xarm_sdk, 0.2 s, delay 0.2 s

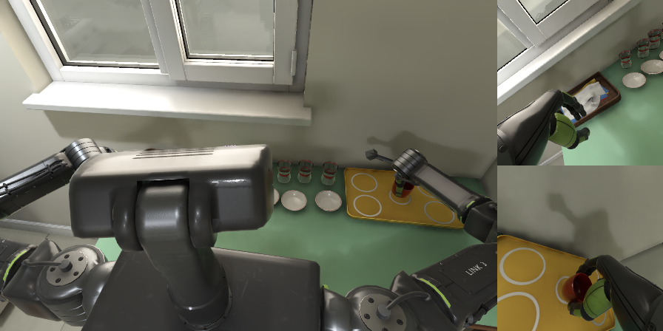R 585 -430 67, 0 -10 -99, 89 -46 5, 50, tips 15 14 124, 24 79 125, 6 80 125, -10 43 56, -22 42 51. L 409 317 180, 2 -12 -99, -100 5 -2, 21, tips 15 -29 124, 23 -65 126, 7 -65 125, -10 -40 66, -21 -39 60. Base. Camera -108 -97 819, 68 16 -71, 17 -98 -5
right.set_servo_cartesian([584.8, -429.7, 66.6, 177.2, 5.3, 62.1])
right.set_gripper_position(444)
right.move_thumb(14.6, 14.2, 124.1)
right.move_index(23.7, 79.3, 125.1)
right.move_middle(6.0, 79.6, 125.2)
right.move_ring(-10.1, 43.3, 55.7)
right.move_little(-21.8, 41.5, 50.7)
left.set_servo_cartesian([409.2, 316.7, 180.4, -178.7, -7.0, -93.3])
left.set_gripper_position(185)
left.move_thumb(15.1, -28.8, 124.2)
left.move_index(23.5, -64.8, 125.6)
left.move_middle(6.7, -64.5, 125.2)
left.move_ring(-9.9, -40.0, 66.3)
left.move_little(-21.4, -39.1, 59.6)
base.move(0.0, 0.0, 0.0)

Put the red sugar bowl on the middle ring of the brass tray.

right.set_servo_cartesian([588.9, -439.3, 55.8, 177.1, 5.4, 61.8])
right.set_gripper_position(311)
right.move_thumb(15.9, 28.4, 122.2)
right.move_index(22.7, 71.5, 124.2)
right.move_middle(6.1, 72.2, 123.8)
right.move_ring(-10.2, 43.6, 55.5)
right.move_little(-21.2, 41.1, 51.5)
left.set_servo_cartesian([409.3, 317.0, 180.3, -178.7, -7.1, -93.3])
left.set_gripper_position(183)
left.move_thumb(15.0, -28.2, 124.3)
left.move_index(23.2, -65.4, 125.7)
left.move_middle(6.8, -64.6, 125.5)
left.move_ring(-9.9, -39.9, 66.2)
left.move_little(-21.0, -39.1, 59.4)
base.move(0.0, 0.2, 0.0)
